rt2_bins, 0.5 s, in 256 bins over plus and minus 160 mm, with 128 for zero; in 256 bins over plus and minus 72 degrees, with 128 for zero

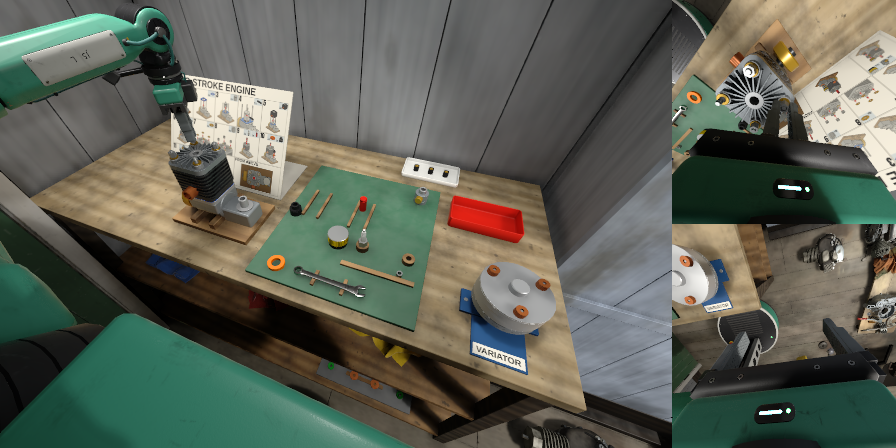R 397 -423 254, 0 0 -100, 0 -100 0, 110. L 557 579 225, 0 0 -100, 77 64 0, 12. Base. Head 22 46. Camera 128 30 547, 64 26 -73, 37 -93 0

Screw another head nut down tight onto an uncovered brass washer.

0 128 128 128 128 128 128 0 128 128 128 128 128 67 255 128 128 128 128 128
